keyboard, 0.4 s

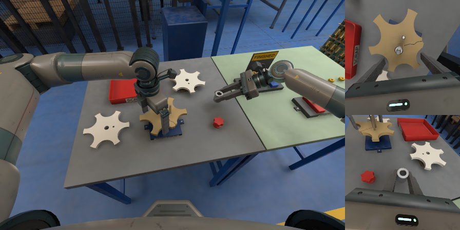R 219 518 500, -76 64 12, 16 0 99, 35. L -73 494 345, 0 100 0, 65 0 -76, 128. Base. Head 0 53. Camera 1439, 0 80 60, 100 0 0

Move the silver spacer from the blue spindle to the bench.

R> f18 x34
